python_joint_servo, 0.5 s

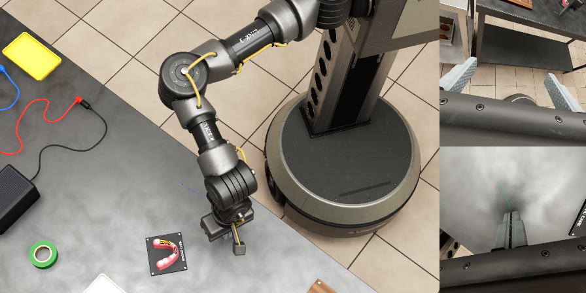R joints 94 76 -103 93 -81 0 -87, 422 -584 13, 0 0 -100, 24 -97 0, 1. L joints 81 42 -62 120 -61 3 -72, 505 74 216, 19 -76 -62, -90 -39 20, 110. Torso joints 750. Camera 934 -780 1578, -42 14 -90, 27 96 2
right.servo_j([1.646, 1.319, -1.806, 1.617, -1.408, 0.008, -1.512])
right.gripper.move(0.001)
left.servo_j([1.411, 0.728, -1.074, 2.091, -1.067, 0.060, -1.257])
left.gripper.move(0.110)
torso.move(0.750)

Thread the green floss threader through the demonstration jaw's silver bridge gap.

right.servo_j([1.885, 1.336, -1.996, 1.660, -1.420, 0.076, -1.388])
right.gripper.move(0.005)
left.servo_j([1.418, 0.727, -1.074, 2.089, -1.069, 0.065, -1.252])
torso.move(0.746)
